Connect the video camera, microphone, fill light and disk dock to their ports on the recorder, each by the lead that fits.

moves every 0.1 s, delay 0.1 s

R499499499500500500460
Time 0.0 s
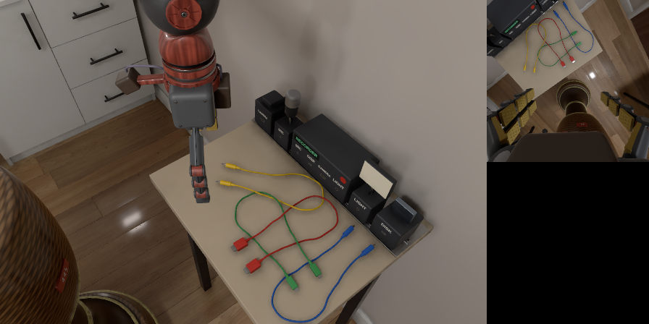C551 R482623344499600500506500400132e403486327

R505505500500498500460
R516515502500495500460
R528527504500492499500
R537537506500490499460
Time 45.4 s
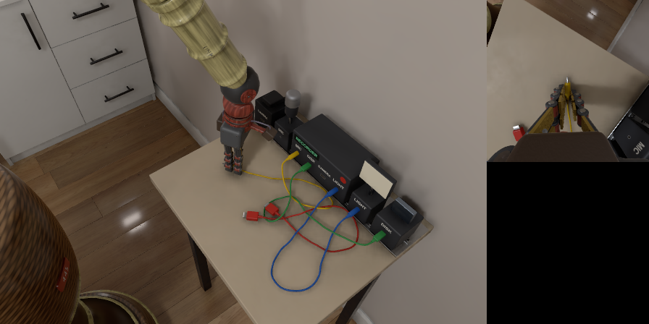C551 R491705407494600503537500593011e447546373

R502472501500512500500
R505465502500523500500
R507469503500532500500
R508478504500536500500
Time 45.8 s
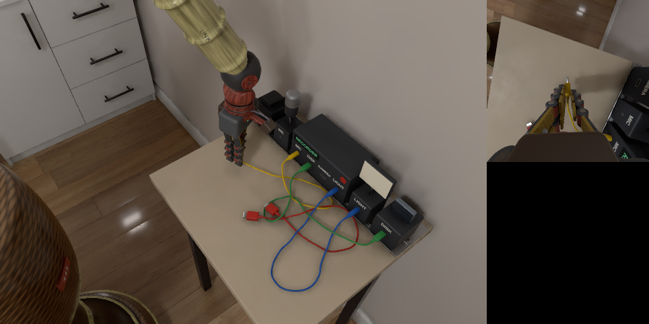C551 R493692408495600505565500576010e444537370

R509487505500536501500
R509494505501537500500
R509497505501537500500
R508498504500537500500
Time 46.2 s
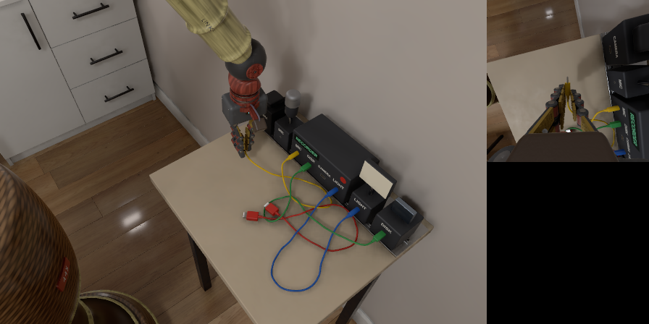C551 R497690411498600507595500530010e444537370

R508497504500537500500
R508498504500536500500
R508498504501536499500
R508498504501537499500
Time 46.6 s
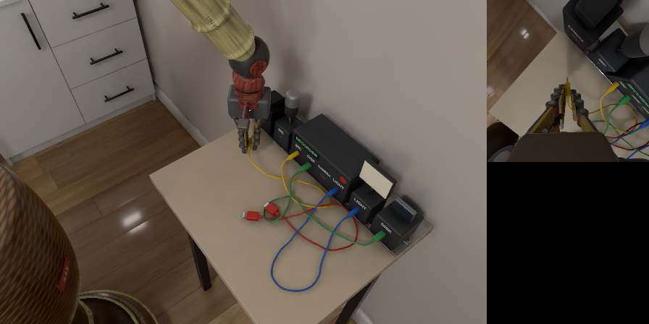C551 R501690413502600507597500475010e445538371

R509499504500537500500
R509502504500537500500
R509506505501535500500
R511512507501525500500
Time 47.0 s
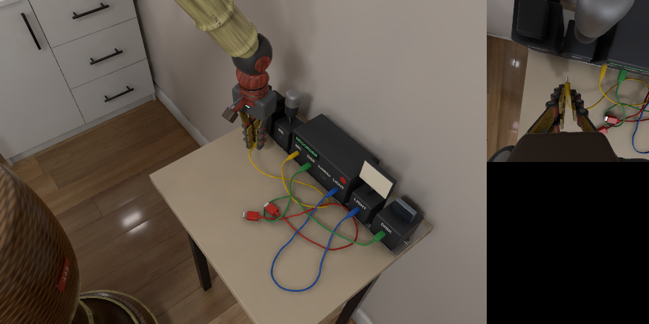C551 R505692416505600505570500428010e446541374

R514515509500514500500
R511510507
R508502505
R503497502501500499500
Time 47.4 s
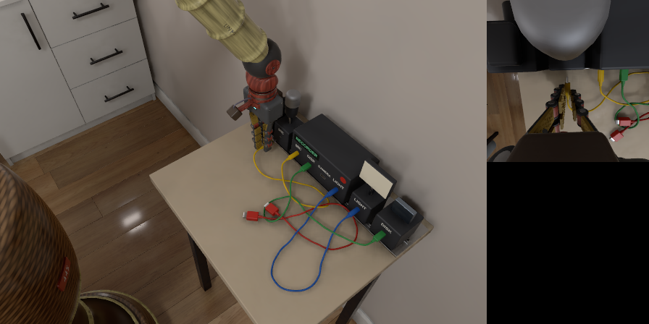C551 R511697419505600504560500420010e449548376

hold
hold
hold
R502498501
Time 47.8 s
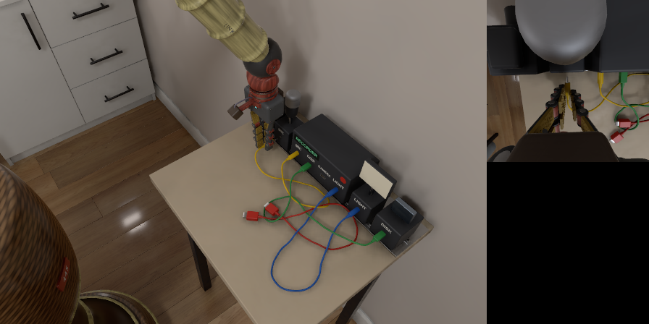C551 R511696419505600504560500420010e449548376

R505498503
R505498504
R505498503
R505496503501500499500
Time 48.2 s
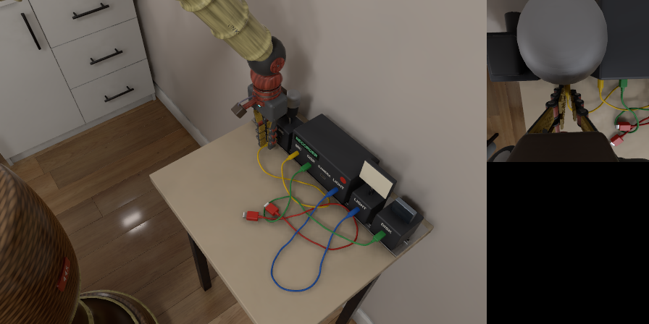C551 R513697421505600504560500420011e450550377

R506496504
hold
R503496502501500498500
Re505502503
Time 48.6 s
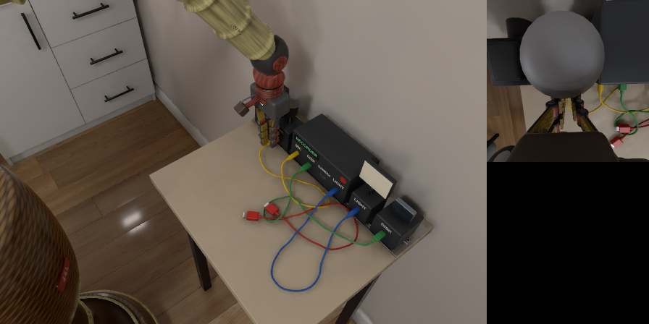C551 R514696422506600504560500420010e450550377

hold
R502496501
hold
R506495504
